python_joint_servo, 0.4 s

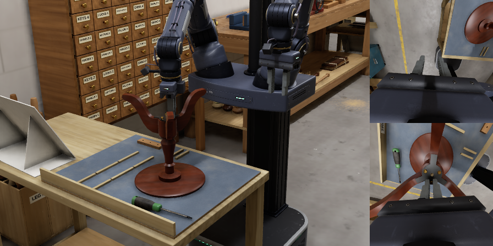R joints -39 61 -24 70 3 60 88, 540 23 264, 0 0 -100, -91 -42 1, 8. L joints -3 17 -20 94 -15 65 -10, 438 357 378, 0 0 -100, 0 -100 0, 34. Torso joints 578. Base. Camera 1725 1027 848, -72 -58 -37, -62 79 -3
right.servo_j([-0.674, 1.068, -0.420, 1.223, 0.056, 1.047, 1.537])
right.gripper.move(0.008)
left.servo_j([-0.058, 0.293, -0.350, 1.649, -0.262, 1.130, -0.177])
left.gripper.move(0.034)
torso.move(0.578)
base.move(0.000, 0.000, 0.000)

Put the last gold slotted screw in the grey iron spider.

right.servo_j([-0.776, 1.124, -0.626, 1.224, 0.270, 1.059, 2.327])
right.gripper.move(0.000)
left.servo_j([-0.058, 0.294, -0.350, 1.647, -0.262, 1.130, -0.177])
